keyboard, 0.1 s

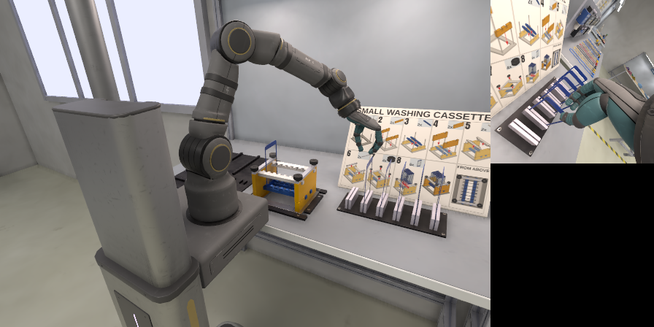R 330 311 759, -1 100 0, 83 0 -56, 15, tips 13 26 104, 18 54 105, 4 54 105. Base. Camera 502, -3 40 92, 100 8 0

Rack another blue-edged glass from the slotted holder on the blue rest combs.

> f3
